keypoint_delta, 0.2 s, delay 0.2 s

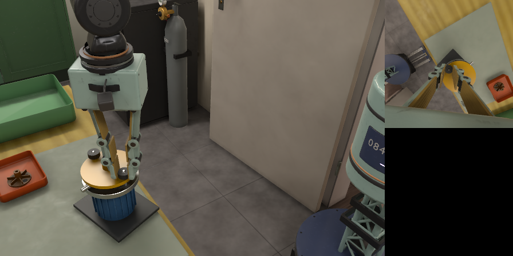R -148 493 572, 0 100 0, -100 0 6, 24. Camera 671, 0 57 82, 100 0 0

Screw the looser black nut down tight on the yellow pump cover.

R500500500489500489510500508
